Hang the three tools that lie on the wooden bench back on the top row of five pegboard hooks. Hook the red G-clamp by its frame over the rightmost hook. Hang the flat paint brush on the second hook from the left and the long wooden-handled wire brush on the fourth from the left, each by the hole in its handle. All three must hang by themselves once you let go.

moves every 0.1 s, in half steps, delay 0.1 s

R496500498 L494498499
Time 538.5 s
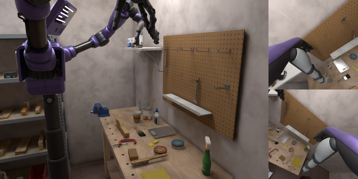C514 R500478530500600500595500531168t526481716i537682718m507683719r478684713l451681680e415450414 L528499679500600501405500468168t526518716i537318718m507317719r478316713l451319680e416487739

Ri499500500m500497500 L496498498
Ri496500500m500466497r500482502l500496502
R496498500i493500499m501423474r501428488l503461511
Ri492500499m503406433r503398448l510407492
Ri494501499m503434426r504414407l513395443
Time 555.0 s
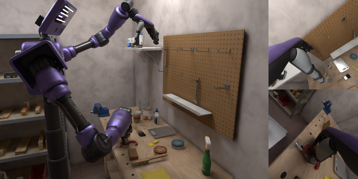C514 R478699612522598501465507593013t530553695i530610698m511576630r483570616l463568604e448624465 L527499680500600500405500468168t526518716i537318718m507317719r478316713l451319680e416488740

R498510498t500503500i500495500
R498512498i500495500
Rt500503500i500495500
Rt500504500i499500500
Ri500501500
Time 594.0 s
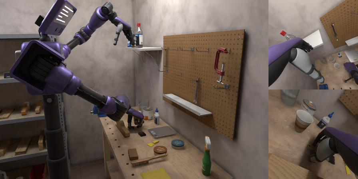C514 R500701681497600499594503534006t530559694i532606695m511576612r483572601l462572591e465604547 L479500722500600500416500445168t526518716i537318718m507317719r478316713l451319680e364478776

hold
hold
R496488498t504527489m500501499r500503499
R498466496
R503436494502500500500t505529488i503475489e520476498
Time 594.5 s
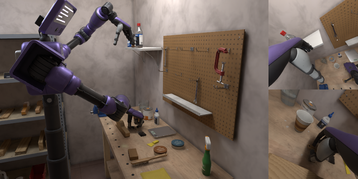C514 R499699681497600499594503534006t529558696i533603694m511579610r482574598l461573589e466604546 L479500722500600500416500445168t526518716i537318718m507317719r478316713l451319680e364478776

R507416491504502502500e529468491
R513400485504502504500t505531485i502479491e533464485
R516396481504502504500e534464481
R518392480506504505500e532466477
R516394475506504505500e530466477
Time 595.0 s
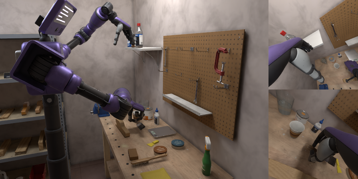C514 R503675678496600506595502532006t528558697i531602694m511579609r483575598l461573589e475596537 L479500722500600500416500446168t526518716i537318718m507317719r478316713l451319680e364478776

R517396471506506505500e530466477
R517396469506508505500e528468478
R515396469506508503500e524470480
R513396469506510501500e522468482
R511396467506512501500t507531483i504480491e521466488
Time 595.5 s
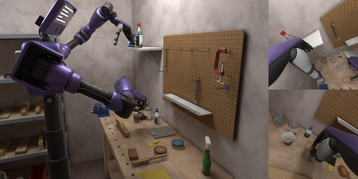C514 R507647670496599516597500525006t528558697i531602694m511579609r483575598l461573589e483589527 L479500722500600500416500446168t526518716i537318718m507317719r478316713l451319680e364478776

R509398467504512502500e521468490
R509396467504514500500e518466496
R507396466504514500500e518464498
R503396466504516498500e516466503
R503396466504516498500e520458506
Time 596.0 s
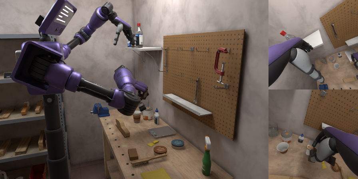C514 R510620662500597524599498512006t529558697i532602694m511579609r483575598l461573589e487582522 L479500722500600500416500446168t526518716i537318718m507317719r478316713l451319680e364478776

R505394466502518498500e532426501
R505396466502518498500e538400499
R505394468502518498500i502480492e534398503
R505394468502520500500e525414508
R507392470500520500500e523406510
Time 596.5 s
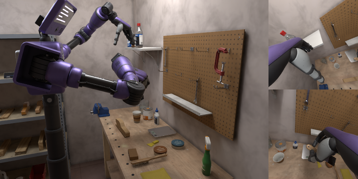C514 R513593653508595531600494493006t529558697i531602694m511579609r483575598l461573589e495561520 L479500722500600500416500445168t526518716i537318718m507317719r478316713l451319680e364478776

R508392473500520500500e524388504
R512392473502520500500e518390504
R514392473502522502500t507532482i503481492e509412511
R516394475500520502500e507400507
R522398480502520502500e505374494 Le523506492
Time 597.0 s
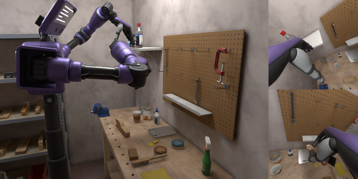C514 R517565646515593533596495473006t529558697i531602694m511579609r483575598l461573589e500534521 L479499722500600500416500445168t526518716i537318718m507317719r478316713l451319680e365478776

R530398481502520502500e497358486
R538392483504518502500e489352483
R542402484503518506500e481366484
R551404488506516505500e473372486
R561408491506514505500e467380487
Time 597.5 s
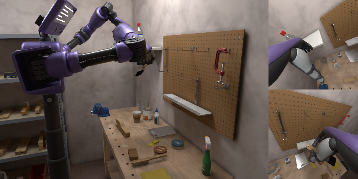C514 R528539642518592534589499455006t529558697i531602695m511579609r483575598l461573589e496495516 L479500722500600500416500445168t526518716i537318718m507317719r478316713l451319680e364478776

R567412496506512505500e464396495
R571416496508510505500t508532482i503481493e475436510
R570420498508510505500e486474523
R566432500508510501500e493494530
R558444501508508497500e495500532
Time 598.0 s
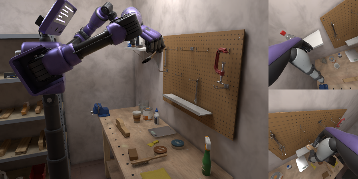C514 R547518641515592536583508445006t529558697i531602695m511579609r483575598l461573589e488476517 L479500722500600500416500445168t526518716i537318718m507317719r478316713l451319680e364478776

R544454502507506495500
R532464499507506495500
R516478499
R502492498503502494500
hold
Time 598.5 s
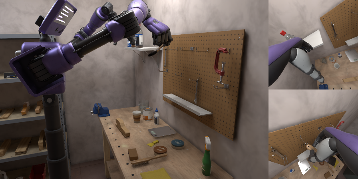C514 R557508642516591539581510442006t529558697i531602695m511579609r483575598l461573589e487474520 L479500722500600500416500445168t526518716i537318718m507317719r478316713l451319680e364478776

Rt508532481i503482493 L496498498
hold
hold
R494498499
R492498499
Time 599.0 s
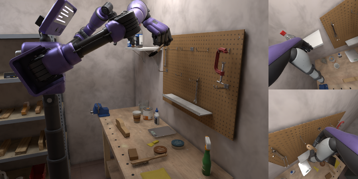C514 R557508642518590539581509442006t529559697i531602695m511579609r483575598l461573589e487474519 L479500722500600500416500445168t526518716i537318718m507317719r478316713l451319680e364478776

hold
hold
hold
hold
Rt509533481i503482494
hold
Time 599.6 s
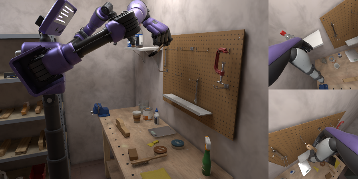C514 R557508642518590539581509442006t529559697i531602695m511579609r483575598l461573589e487474519 L479500722500600500416500445168t526518716i537318718m507317719r478316713l451319680e364478776

hold
hold
R502500500
R510502503502500498500
R521504508502502496500
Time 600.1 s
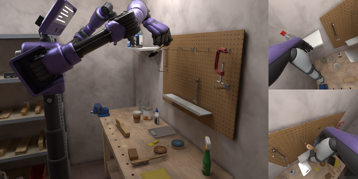C514 R558509642518590540581509442006t529559697i531603695m511579609r483575598l461573589e487475519 L479500722500600500416500445168t526518716i537318718m507317719r478316713l451319680e364478776

R527508510505502494500
R523510510505500494500
R518512506
R508508501502502496500
R500504498
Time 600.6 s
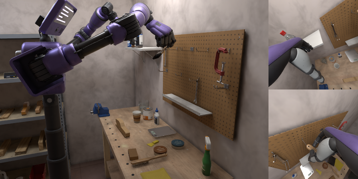C514 R565512645522588541580508441006t529559697i531603695m511579609r483575598l461573589e488478521 L479500722500600500416500445168t526518716i537318718m507317719r478316713l451319680e364478776

R498506498
R500508498t509533480i503483494e504516520
R502510496e504514518
R502508496
R500508498
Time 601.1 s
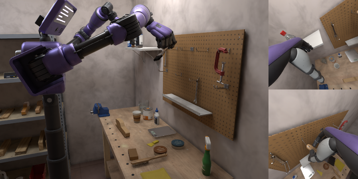C514 R567514644523588542580507441006t529559696i532603695m511579609r483575598l461573589e489478519 L479500722500600500416500445168t526518716i537318718m507317719r478316713l451319680e364477776

R498508500
R498508502
R498508502
R498506500
hold
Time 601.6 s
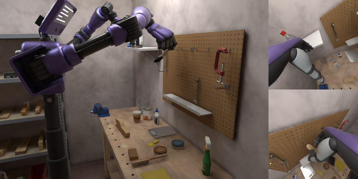C514 R567517645523588542580507441006t530559696i532603695m511579609r483575598l461573589e490480519 L479500722500600500416500445168t526518716i537318718m507317719r478316713l451319680e364477776

hold
hold
hold
hold
R496500500
R498504500
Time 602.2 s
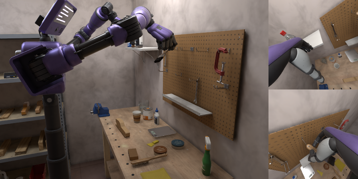C514 R567517645523588542580507441006t530559696i532603695m511579609r483575598l461573589e490480519 L479500722500600500416500445168t526518716i537318718m507317719r478316713l451319680e364477776

R500508500
R500508500
R500508500500500496500t509533480i502483495
R500510500503500492500
R498512500505500488500
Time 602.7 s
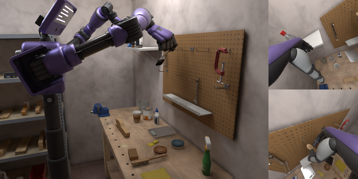C514 R568519645525587542581505441006t532559696i531604696m511579609r483575598l461573589e491482518 L479500722500600500416500445168t526518716i537318718m507317719r478316713l451319680e364477776

R500512498506500482500
R500512498506500478500e509524493
R500512498508500477500e509524491
R498512498510500475500i503480493
R500512496510500475500
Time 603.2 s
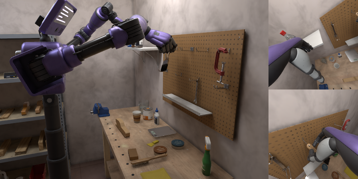C514 R570521646543576549581492441006t533559696i530605698m511579609r483575598l461573589e492484511 L479500722499600500416500446168t526518716i537318718m507317719r478316713l451319680e364478776

R502514496508500475500
R504510502508500475500t497516497i505474485
R504508504508502477500e509528509
R502506504508502481500t494491508i500499502m500497521r500495518l502495516
R498502502505500488500t494494506i498499502
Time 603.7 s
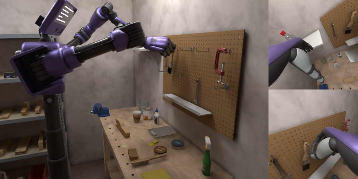C514 R573523647560559554577477440000t535575690i533595697m511577614r483573602l462571592e494489507 L479500722499600500416500445168t526518716i537318718m507317719r478316713l451319680e364478776

Rt495496505i499497501l501497512
Rt498501502i500496501
Rt501507497i501492496m500501499r500500499l500500499
Rt502519491i503481489m500500495r500500495l501501496
R496498498t502517492i503483490m500499494r500500495l502501495 L496500500
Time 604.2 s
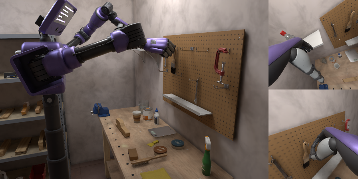C514 R573523647560558554577477440000t530572695i532593698m511576629r483570615l463568604e495490507 L479500722500600500416500445168t526518716i537318718m507317719r478316713l451319680e364478776

R496498498500500498500t501511496i502489495m499500494r500500495l502501495
Rt501505498i502495497m499500494r500500495l501501496 L496498498
Rt500500499i501499499m499500494r500501495l500501496
Rt500498500i500501500m500500495r500501495l500501496
Rm500500495r500501495l500501496
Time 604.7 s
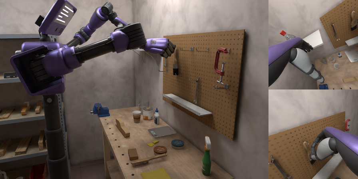C514 R573523646561558554576476440000t529571695i533593698m511576618r483571606l463571595e495490507 L479500722500600500416500445168t526518716i537318718m507317719r478316713l451319680e364478776

Rm500502497r499502497l500501498
Rm500501500r499502500l500500501
Rt501512495i502489493m500501503r500501502
Rt503523489i504478486m500500502r500501501l500499501
Rt504525487i505477484m500501496r500501496l500501496
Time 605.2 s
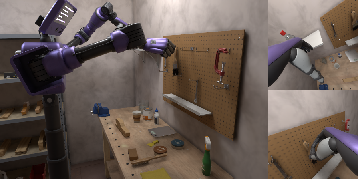C514 R573523646561558554576476440000t529573693i533593696m511577617r483572605l462571595e495490507 L479500722500600500416500445168t526518716i537318718m507317719r478316713l451319680e364478776

Rt503518491i504482489
Rt502513494i503487492m500501495r500501495l500501496
Rt502508496i503491495m500501495r500501496l500501496
Rt501504498i502496497m500501495r500501496
Rt500499499i500500499m500501495r500501496l500502497
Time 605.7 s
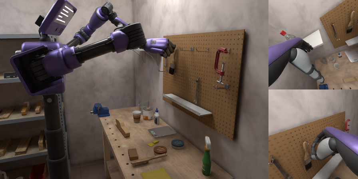C514 R573523646561558554576476440000t530573693i534593696m511579609r483574597l461573588e495490507 L479500722500600500416500445168t526518716i537318718m507317719r478316713l451319680e364478776

Rt499494501i498505501m500501496r500501496l499502497
Ri499505502m500500501r500502500l500500501
Rm500499507r500500505l501498505
Rt500497502i499503502m500497524r500496521l502494518
Rt500499502i499501501
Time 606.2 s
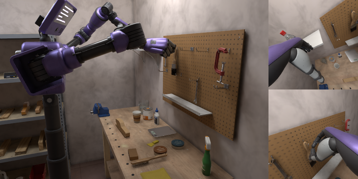C514 R573523646561558554576476440000t529567694i533599698m511577616r484573603l461571593e495490507 L479500722500600500416500445168t526518716i537318718m507317719r478316713l451319680e364478776

Rt500500501i499499500
Rt501502500i500498500
Rt501503500
Rt501499500i500502500l501500500
Rt502511495i502490493m500500497r499500497l501500498
